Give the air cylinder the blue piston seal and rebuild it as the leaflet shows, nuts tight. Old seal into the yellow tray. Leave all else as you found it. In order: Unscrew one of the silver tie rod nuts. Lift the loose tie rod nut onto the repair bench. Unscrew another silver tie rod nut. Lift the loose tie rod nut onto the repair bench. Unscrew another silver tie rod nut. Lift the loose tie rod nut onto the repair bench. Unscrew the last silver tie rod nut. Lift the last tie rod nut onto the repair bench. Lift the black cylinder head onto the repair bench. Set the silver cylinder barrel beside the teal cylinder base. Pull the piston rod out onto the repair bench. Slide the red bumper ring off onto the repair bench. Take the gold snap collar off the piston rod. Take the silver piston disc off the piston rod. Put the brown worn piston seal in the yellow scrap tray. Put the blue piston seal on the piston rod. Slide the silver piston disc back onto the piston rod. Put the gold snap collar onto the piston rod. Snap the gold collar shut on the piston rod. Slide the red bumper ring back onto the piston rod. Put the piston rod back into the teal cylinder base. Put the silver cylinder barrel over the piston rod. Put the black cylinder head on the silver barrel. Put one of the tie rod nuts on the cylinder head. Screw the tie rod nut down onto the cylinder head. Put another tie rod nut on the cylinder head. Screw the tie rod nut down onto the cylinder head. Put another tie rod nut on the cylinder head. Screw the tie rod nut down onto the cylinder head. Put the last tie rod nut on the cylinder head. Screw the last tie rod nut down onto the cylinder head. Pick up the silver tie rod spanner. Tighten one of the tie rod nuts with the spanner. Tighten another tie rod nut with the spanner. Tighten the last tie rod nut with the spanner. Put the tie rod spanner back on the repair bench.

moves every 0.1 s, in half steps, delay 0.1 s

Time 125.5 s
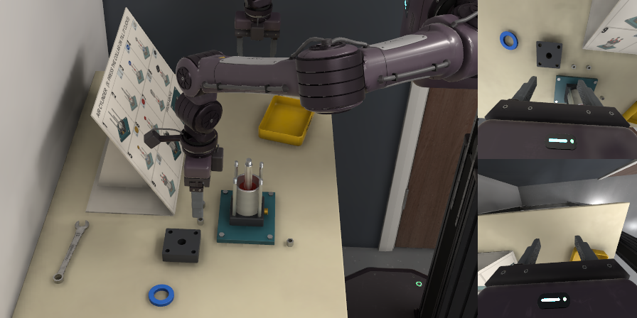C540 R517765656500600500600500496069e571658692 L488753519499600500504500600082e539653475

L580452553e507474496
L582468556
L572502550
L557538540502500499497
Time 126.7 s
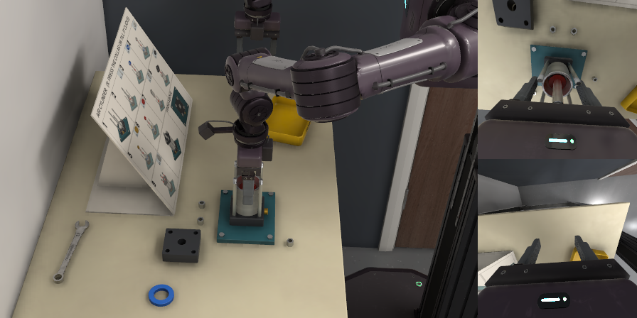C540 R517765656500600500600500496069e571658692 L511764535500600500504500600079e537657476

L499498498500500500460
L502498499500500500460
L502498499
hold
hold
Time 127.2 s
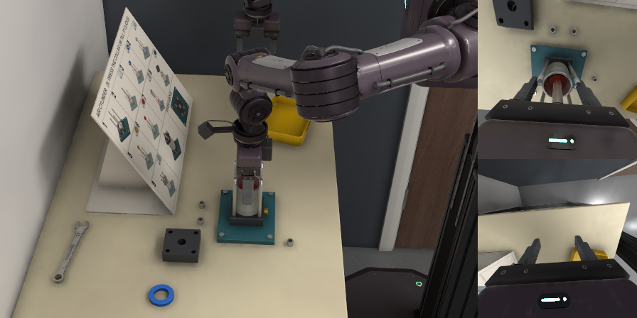C540 R517765656500600500600500496069e571658692 L511763535500600500504500600079e537657476

hold
L502500499500500500460
L502500499500500500460
L504500498500500500490
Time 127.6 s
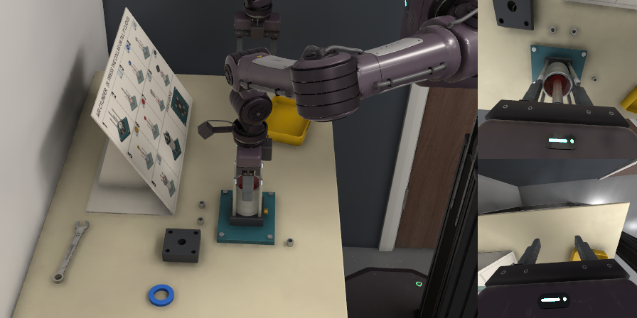C540 R517765656500600500600500496069e571658692 L511763535500600500504500600057e537657476

L504500498501500502490
L504500498500500500490e497492506
L502500499e494494510
hold
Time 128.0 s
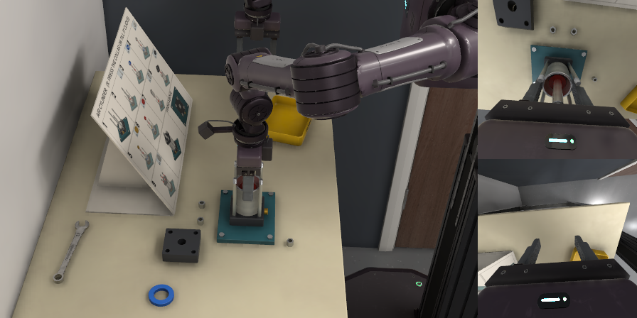C540 R517765656500600500600500496069e571658692 L511763535500600500504500600057e537656476

hold
hold
hold
L502478499
L502452499
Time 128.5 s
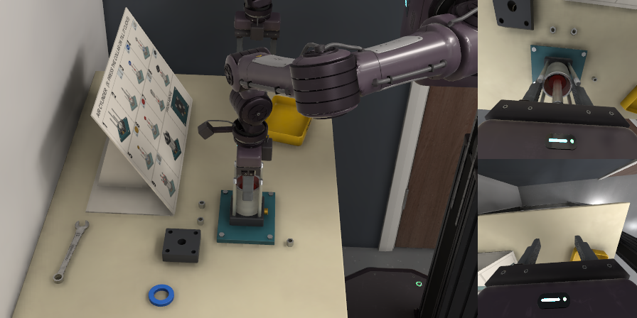C540 R517765656500600500600500496069e571657692 L511763535500600500504500600057e537656476

L504432498
L503420496
L504416498
L502416499e513456495
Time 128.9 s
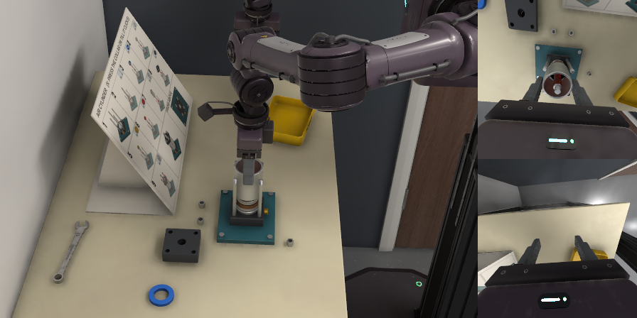C540 R517765656500600500600500496069e571657692 L511750535500600500504500600057e539650474

L502418499e514442501
L502420495e517440502
L502430478e526444493
L502448456e533462478
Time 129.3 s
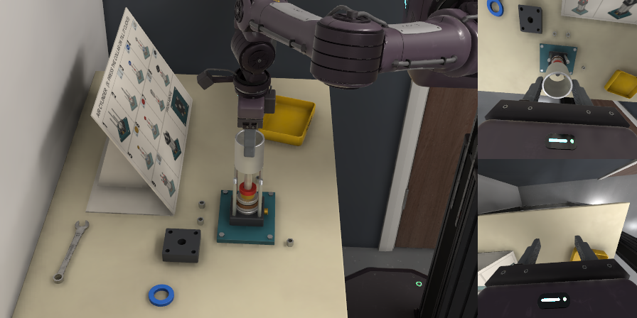C540 R517764656500600500600500496069e571657692 L511732535500600500504500600057e543638472

L500492432e534494462
L499536417
L498564420
L498574428
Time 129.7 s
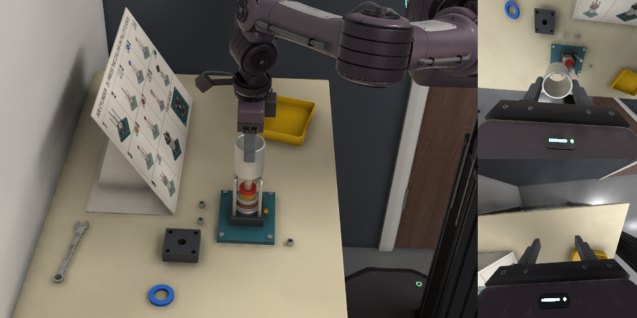C540 R518765657500600500600500496069e571658692 L511730522500600500504500600057e551636464

L499580439
L502584449e507554478
L504588460e502564483
L501592468e497570490
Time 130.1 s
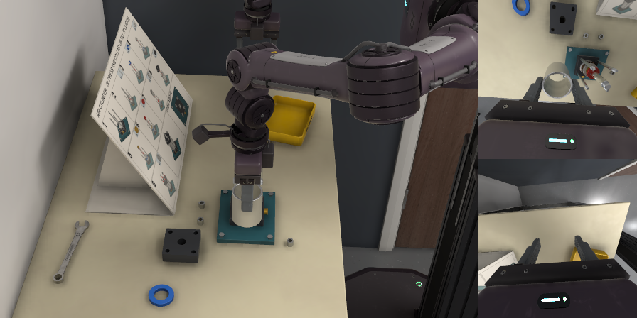C540 R517765656500600500600500496069e571658692 L510748508501600500504500600057e554646458

L499590478e491560500
L502582487
L503558496
L503534501499500503523
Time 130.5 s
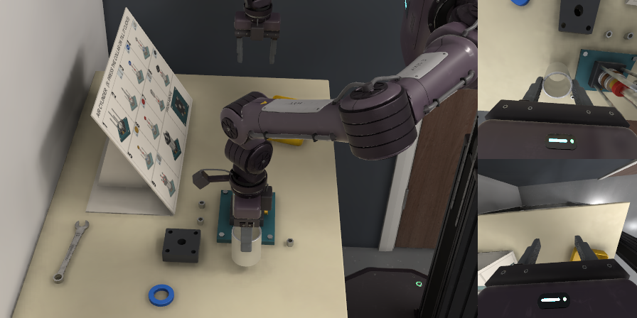C540 R517765656500600500600500496069e571658692 L510768502501600500504500600057e553659457

L503514501
hold
hold
hold
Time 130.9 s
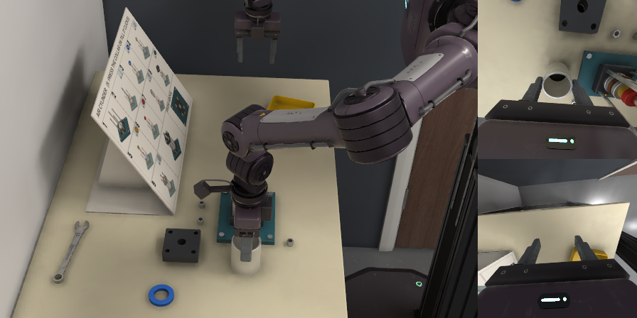C540 R517764656500600500600500496069e571658692 L510773502500600500504500600066e552661458

hold
hold
hold
hold
L503464501500508500497
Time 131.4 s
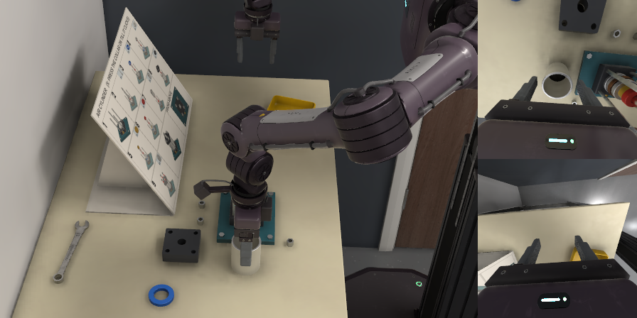C540 R517765656500600500600500496069e571658692 L510773502500600500504500600080e552661458

L502430504500520500481
L501412520500546500500
L505408540500572500467
L504416559500582500500e477456526
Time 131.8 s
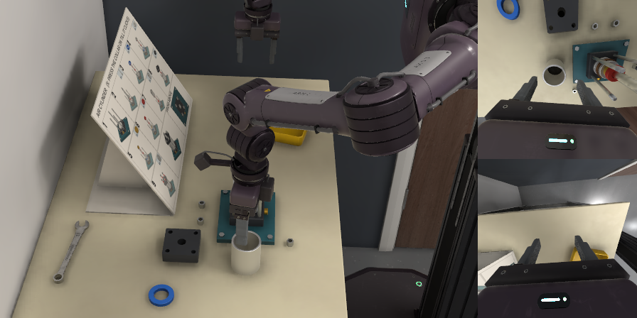C540 R517764656500600500600500496069e571658692 L510758505499600500530500595080e555656456

L504426575500582500461e466454538
L503440587499584498500
L505452590499590498500
L504472584500598500500
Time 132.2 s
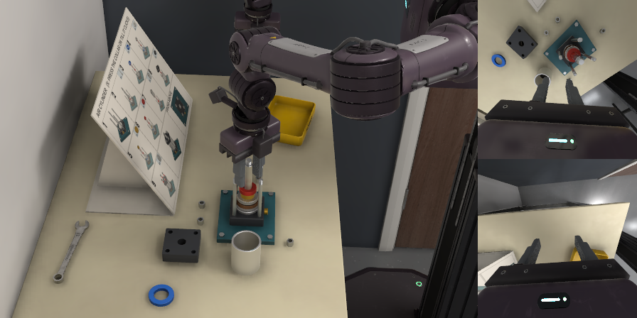C540 R517765656500600500600500496069e571658692 L510743523500600500582500557034e549646463

L504496568500598500500
L504528538500570500500e471498543
L502552512502538499500
L502554499502516499500
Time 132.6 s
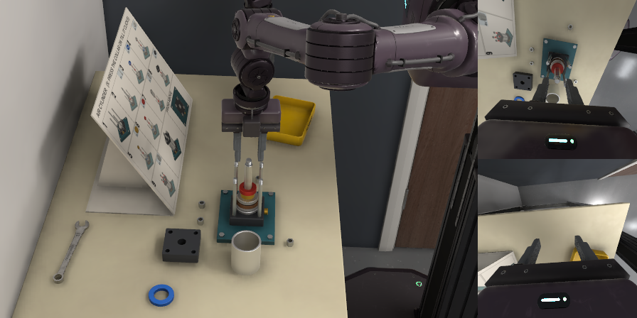C540 R517765657500600500600500496069e571658692 L511745535500600499600500500034e541643474

L503546496501504502466
L504526498501500502500
L502508499
hold
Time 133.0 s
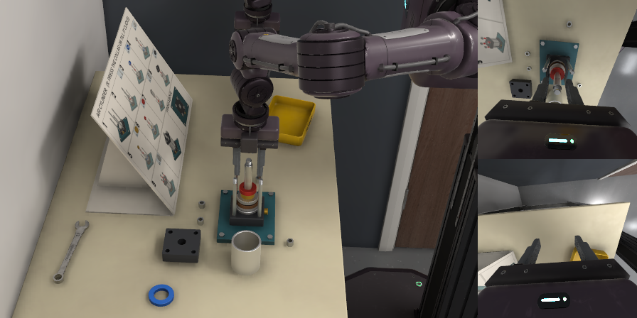C540 R517765656500600500600500496069e571658692 L511753535500600500600500495034e538647476

hold
hold
hold
hold
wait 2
